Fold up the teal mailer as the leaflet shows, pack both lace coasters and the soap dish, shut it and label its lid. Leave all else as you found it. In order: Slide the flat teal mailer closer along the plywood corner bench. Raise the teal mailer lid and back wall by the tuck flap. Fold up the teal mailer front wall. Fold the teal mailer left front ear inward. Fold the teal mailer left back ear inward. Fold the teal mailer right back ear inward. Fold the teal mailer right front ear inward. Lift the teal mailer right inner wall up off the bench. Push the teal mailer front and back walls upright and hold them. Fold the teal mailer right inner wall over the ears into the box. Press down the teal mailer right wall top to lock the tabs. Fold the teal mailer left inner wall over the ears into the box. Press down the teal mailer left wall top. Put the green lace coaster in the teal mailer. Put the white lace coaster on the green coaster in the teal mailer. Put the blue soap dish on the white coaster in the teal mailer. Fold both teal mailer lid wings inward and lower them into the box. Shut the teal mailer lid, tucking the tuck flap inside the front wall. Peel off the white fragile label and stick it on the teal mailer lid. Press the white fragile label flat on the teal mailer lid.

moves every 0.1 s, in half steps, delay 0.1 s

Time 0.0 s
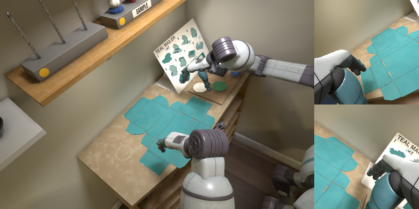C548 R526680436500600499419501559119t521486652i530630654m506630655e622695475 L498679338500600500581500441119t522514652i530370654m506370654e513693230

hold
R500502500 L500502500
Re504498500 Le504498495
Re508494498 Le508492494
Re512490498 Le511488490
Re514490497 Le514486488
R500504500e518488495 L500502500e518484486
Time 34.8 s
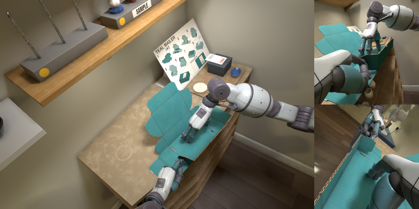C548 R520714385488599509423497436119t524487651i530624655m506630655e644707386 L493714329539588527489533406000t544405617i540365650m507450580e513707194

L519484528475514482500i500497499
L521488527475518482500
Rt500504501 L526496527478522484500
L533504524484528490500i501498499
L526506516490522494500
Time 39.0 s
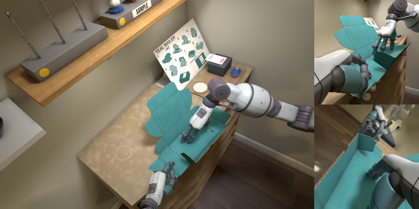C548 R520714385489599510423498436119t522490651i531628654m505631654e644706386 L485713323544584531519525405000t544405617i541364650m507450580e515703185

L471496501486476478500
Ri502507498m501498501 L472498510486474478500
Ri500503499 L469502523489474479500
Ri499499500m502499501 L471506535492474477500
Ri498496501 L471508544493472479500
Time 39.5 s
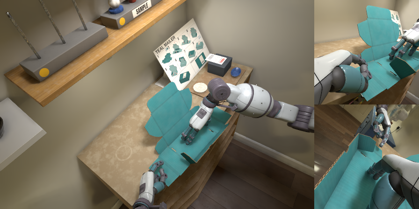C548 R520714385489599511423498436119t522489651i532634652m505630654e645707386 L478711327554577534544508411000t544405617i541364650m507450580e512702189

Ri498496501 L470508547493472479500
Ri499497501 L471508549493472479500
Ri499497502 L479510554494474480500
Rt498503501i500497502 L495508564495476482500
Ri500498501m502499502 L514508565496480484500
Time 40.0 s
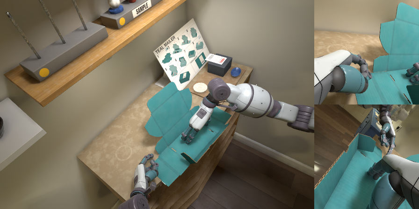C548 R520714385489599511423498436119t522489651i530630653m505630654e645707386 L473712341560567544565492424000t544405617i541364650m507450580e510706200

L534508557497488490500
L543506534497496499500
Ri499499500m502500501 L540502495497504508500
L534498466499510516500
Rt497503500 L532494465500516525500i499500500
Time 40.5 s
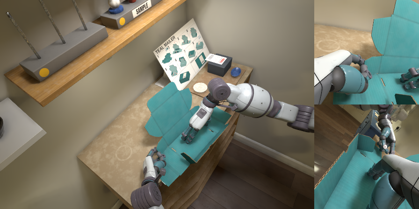C548 R520714385489599510423498436119t522489651i530629654m506630655e645707386 L483713345557569544567492426000t544405617i541364649m507450580e512708200

Rm503500500 L535490480498522526500
L535482498492524524500
L537476515487520523500
Ri501500500m503500501 L539476531485508519500
L541482544484496517500i501500500
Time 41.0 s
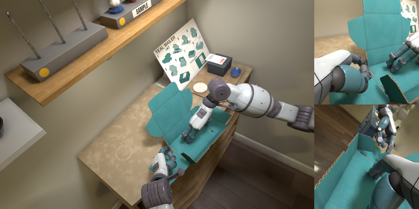C548 R520714385489599511423498437119t522489651i530629653m506630654e645707386 L493708344546584529555499417000t544405617i539364650m507450580e507703202

Ri501499500 L540490551483486516500i502500500
Ri500498500 L534496552482482514500
Ri500496501 L523502553482480514500
Ri500496501 L514504544485484515500
Ri500494502m502500501 L507504526i501500500
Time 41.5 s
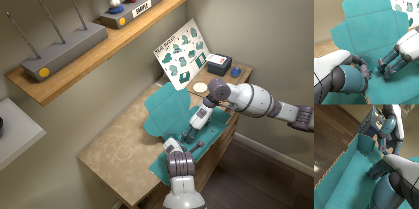C548 R520714385489599510423498437119t522489651i530628653m506630654e645707386 L501707356530593521568495427000t544405617i540364650m507450580e504705221

Ri500493502
Ri500492503
Ri500491503
Ri500490502 L496504502i500499500
hold
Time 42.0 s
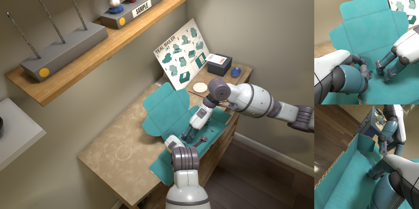C548 R520714385489599510423498437119t522489651i530625655m506630655e645707386 L501707357529594521568495427000t544405617i541364650m507450580e504705222

L495504503
Ri500490502m502501500 Li499500500
hold
Ri500489503
Ri500488503m501501500
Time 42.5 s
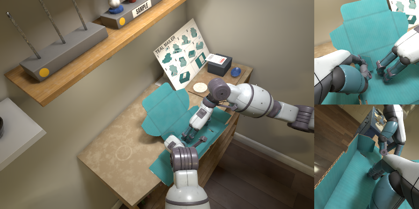C548 R520714385489599510423497437119t522488651i529625654m507630655e645707386 L500707357529594521568495427000t544405617i540364650m507450580e504704222

Ri500487503
hold
Li499499500
hold
Ri501488503
Li500499499
Li500498499
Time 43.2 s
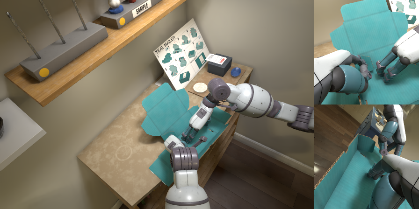C548 R520714385489599510423497436119t522488651i529625655m507630655e644707386 L501707357529594521568495427000t544405617i540364650m507450580e504705222

Ri502488502m500501499 Li500499499
Ri502489502
Ri502490502 Li501500500
Ri502489502m499500500
Ri502488503
hold
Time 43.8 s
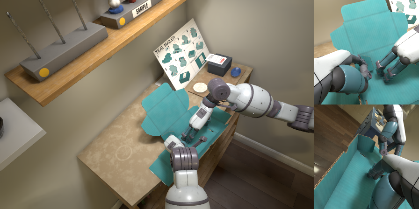C548 R520714385489599509423497436119t521488651i529624655m506631654e644707386 L500707357529594521568495427000t544405617i540363649m507450580e504705222

Ri502487503
Ri502488502 L489502488503506494500
Ri502489502m500499500 L476500467513516486500
Rt499503500 L461502451519522481500i500501500
Rt499503501i502487503 L451508445519524481500
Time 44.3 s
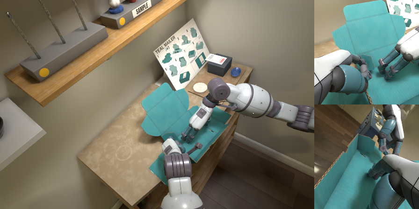C548 R520714385489599509423497436119t521488651i529624655m506630654e644707386 L497707351538589525560496420000t544405617i541364650m507450580e504703211

L439510439520518483500
L432510434518508482500
R502500504i503489502 L433498433512508485500
R502462504 L443482439509516491500
R513426511t500499501 L466474466505522502500
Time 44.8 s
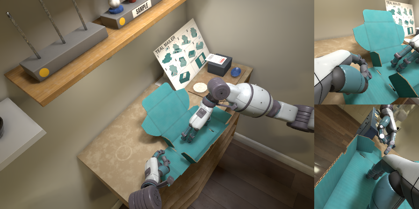C548 R520710385490599509423498436111t521491652i532614657m506630654e643705387 L481705334553579530548502412000t544405617i540364650m507450580e505698193

R528410519t501496500i499510498 L492478497504528512500
R549420529t501496500i498516497 L512484519502532517500
R561430538499502498500t501497500i498515497 L519486528501532520500
R565446543494510497500i499508498e536484522 L521486532501530520500
R566462544488522495500 L521488532501530520500
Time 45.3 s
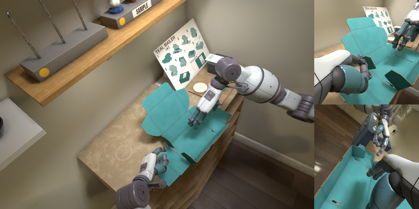C548 R533689393491599509421498438119t521486652i530629654m506630654e648697395 L483701337547586519521509403000t544405617i540364650m507450580e500695202

R561482538484528495500 L520490530501530520500
R551494532483530493500 L520488530502530521500
R543504530483532493500 L523488531502530521500
R540508529484532495500 L523488531501530520500
R539510527484530495500 L523488531501530520500
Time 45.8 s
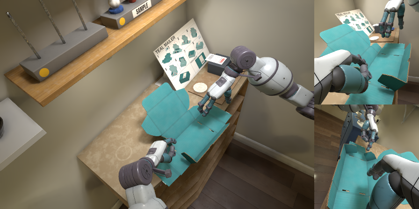C548 R547687402497600495407495464119t522486652i530630654m506630654e661699396 L488698345533594508490512401000t544405617i540364650m507450580e495692215

R539508527483530493500 L522488529501530520500
R541508526483532493500 L522488529503530519500
R541508526484532495500 L522488529503530519500
R541506526484530495500 L522488529502532521500
R541508526484530495500 L525488530502532521500
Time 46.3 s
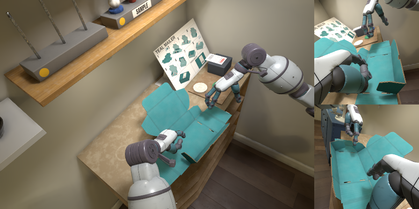C548 R558689409498598479400497493119t522486652i530630654m506630654e672701394 L494694353515599504460509409000t544405617i540364650m507450580e491689228

R539510527484532495500e533512485 L522490529501530520500
R534510525482532496500 L522490529501530520500
R525512523482530496500 L521488527501530520500
R518514522481528499500 L523488526503530519500
R508518520480528501500 L517492520503522514500
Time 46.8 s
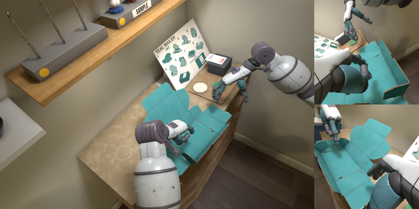C548 R566692415493593463403502522119t522486652i530630654m506630654e680705390 L499691361497600504434501424000t544405617i540364650m507450580e489684241

R499522516480530501500
R490524515479528502500
R481524512479528504500
R476528510479528507500
R471528509480526508500
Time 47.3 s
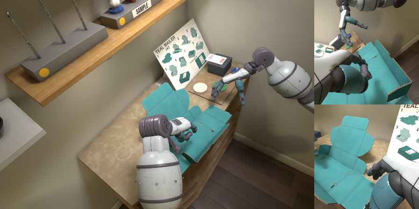C548 R562698419479583448412506547119t522486652i530630654m506630654e679711383 L500691362494600504432499427000t544405617i540364650m507450580e489684243

R471530509480526508500
R468528508478528509500
R470532507478528509500
R470530507480526508500
R478522505485520506500
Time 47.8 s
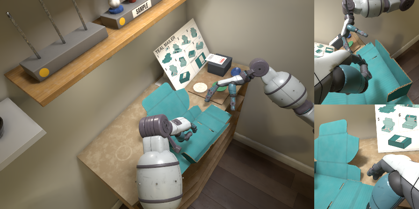C548 R553705420459568440425512565119t522486652i530630654m506630654e674720373 L500691362494600504432499427000t544405617i540364650m507450580e489684243

hold
R497502499
hold
R500500500500500500500
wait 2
L502498499
L504498498
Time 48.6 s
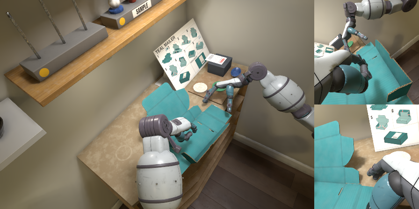C548 R552707421456566440428514568119t522486652i530630654m506630654e674721371 L500691362494600504432499427000t544405617i540364650m507450580e489684243

L502498499
hold
hold
hold
Lt501508510i499496498m500500505
Lt500538532i496488493m500491530
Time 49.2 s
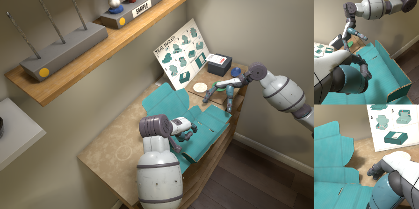C548 R552707421456566440428514568119t522486652i530630654m506630654e674721371 L500691362494600504432499427000t544406618i540364649m507450581e489684243

Lt489594537i492483488m499458556
Lt481617513i492483486m498407550
Lt482597490i493490490m498404525
Lt487556479i497492492m499432499
Lt493527482
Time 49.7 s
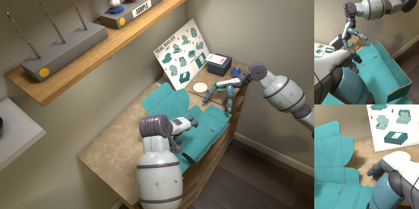C548 R552707421456566440428514568119t522486652i530630654m506630654e674721371 L500691362494600504432499427119t528532642i530344634m505352637e489684243

Lt495513490m500487494
Lt497506494
Lt501502496
Rt508505502i500504498m500501500 Lt499500497
Rt545532501i502518492m500512499 Lt499500498
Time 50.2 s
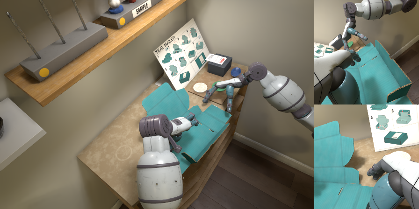C548 R552707421456566440428514568119t523487652i530630654m506630654e674721371 L500691362494600504432499427119t523545630i530341631m505340632e489684243

Rt571569485i504530483m500529494
Rt565601460i506541472m500547481
Rt518609442i506534471m501544476
Rt483580453i504521480m501525484
Ri502506494m501511490
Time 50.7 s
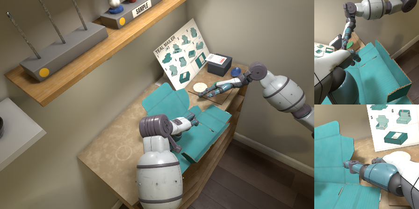C548 R552707421456566440428514568046t592611601i537672626m506684632e674721371 L500691362494600504432499427119t521544630i530341631m505340631e489684243

Rt484513494i501503497m500500499
Rt495497507i502492507m500464521
Rt490487515i503479516m500396516
Rt481479519i503471521m501370466
Rt473478515m501404430
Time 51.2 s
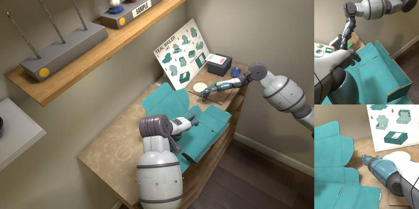C548 R552707421456566440428514568000t567613609i540654640m507586647e674721371 L500691362494600504432499427119t521544630i530341631m505340631e489684243

Rt477484508i501487507m501463435
Rt487491503i500490505
Rt495496500m500501491
Rt499497501
Rt500498501 L500526500
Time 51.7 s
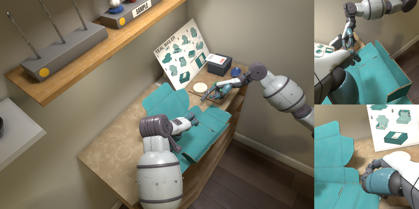C548 R552707421456566440428514568000t544597616i540637650m507550581e674721371 L500691362494600504432499427119t521544630i530341631m505340631e489684243

L503566501
Rt500499500 L503594501498500501500
L503598501
L503584501
L503566501
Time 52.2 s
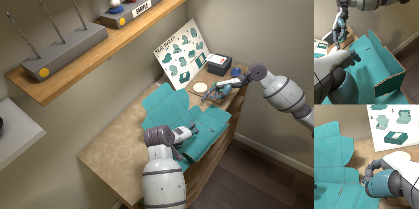C548 R552707421456566440428514568000t544596617i540637650m507550580e674721371 L501713362494600503432499427119t521544630i530341631m505340631e494692239

R484510490498502501500 L502550499
R457528475496504502500e472518472 L502542499
R446538461499504503500e467524463 L499530498
R451536458 Li499500500m501501502
R481522463505496502500i500502499 Lm501502503
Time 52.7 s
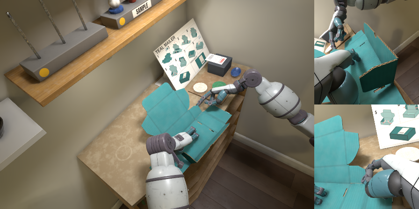C548 R542713413453565440429513569000t544596617i540637650m507550580e668725364 L501719362495600506432501427119t520544630i530340630m505338629e496695237

R518504466513490500500
R532490467520486499500 Lt502500500m501503504
R527482470524482499500i500499500
R509476470527478495500i500498500 Li500501501
R492472468525478491500i500498500 Lm502503504
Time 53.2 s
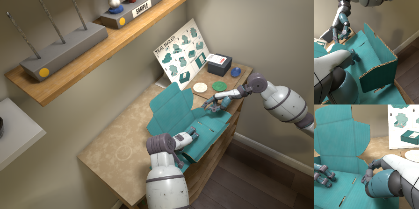C548 R548711404462577448420502560000t544596617i540638649m507550580e676724365 L501719362495600507432501427119t520545630i530340630m505339630e496695236

R475472466520484487500i500497501 Lt502500500
R463478463518496484500i501497501 Lm502504504
R454484463516508483500
R449492463514516484500 Lt502500501
R448502469514520484500i502500500
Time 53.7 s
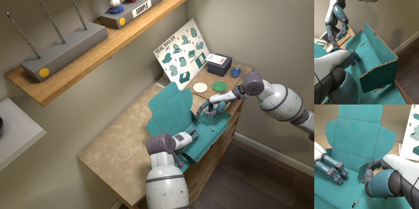C548 R539706394475589462421503561000t544596617i539634650m507550580e666720372 L501719362495600507432502427119t521545629i530340631m506339630e496695236

R449510477514520484500 Lt503499501m502504504
R464510487511514487500 Lm502504505
Ri501501499 Li499501500
R496502502i500502499 Lm501505505
hold
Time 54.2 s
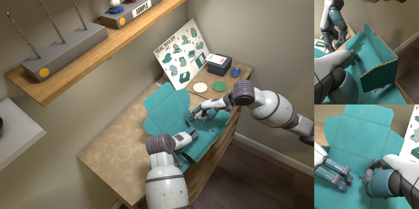C548 R532707391480594472428505569000t544596617i541635650m507550580e657720372 L501719362495600507432502427119t522545630i530341631m506339631e496695236

R497502504i499501500 Li500499500
hold
Lt502498501
R496504505i500501500 Lm502505504
Lm502506504
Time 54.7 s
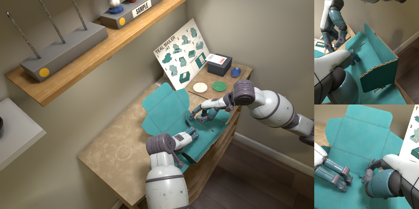C548 R532707391479594472427505569000t544596617i540635650m507550580e657720372 L501719362495600507432502427119t521545630i529340630m506339631e496695236

R496504505
Ri499501500
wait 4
Lm501507504
Li501501500
hold
hold
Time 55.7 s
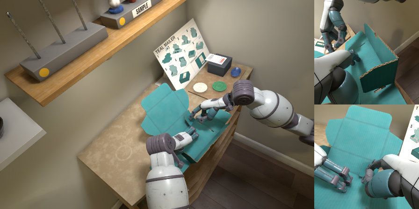C548 R532707391479594472427505569000t544596617i540636650m507550580e657720372 L501719362495600507432502427119t521545630i530340630m506339631e496695236

Ri500501499 Lm502507505
hold
Ri501501499 Lt502498501
R499502503
R515498512492492506500i501500500
R534494527485482515500 Lm501508505
R549500542482476518500e562504497 Lm501508506
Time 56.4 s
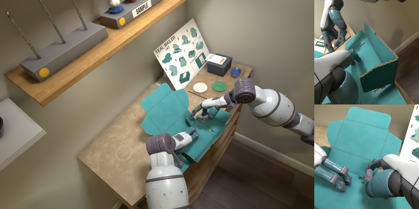C548 R535706394477591466423504564000t544596617i541636649m507550580e662720373 L501719362495600507432502427119t521544630i530340630m506339631e496695237

R555506550483474520500e563504496
R565514552486480521500e572504492 Lm501508506
R576520550491486518500e579504483
R587520540502482517500e586500482 Lm501509506
R593514526514476513500e589494485
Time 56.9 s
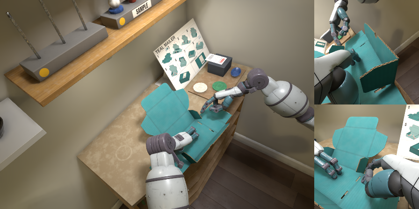C548 R554709406468583454412493548000t544596617i541636649m507550580e682720370 L501719362495600507432502427119t521545630i530341630m506339631e496695236

R586514514520476512500
R574514504522476516500
R557520493523478517500
R542522485523482517500
R533524481524484519500
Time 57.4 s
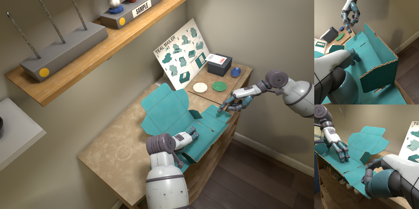C548 R574713407463586466408470526000t544596617i541636649m507550580e702720361 L501719362495600507432502427119t521545630i530341630m506339631e496695236

R529524478525484521500
R529524478525484521500e530516441 Lm502509505
R529522478524484519500i499500500e526516441
R524526476524484519500 Lm502510505
R514528475523484522500
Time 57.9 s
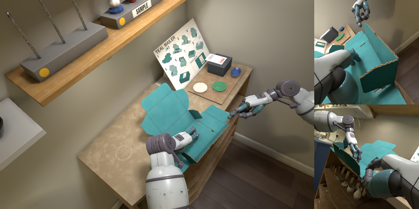C548 R582719401449584480414449503000t544596617i540636649m507550580e711725345 L501719362495600507432502427119t521545630i530341630m506339631e496695236

R489534470521486523500
R461540464519488524500
R449528484512492514500 Lm502509506
R448504516504494500500
R455486530494494485500 Li499500500m502510506
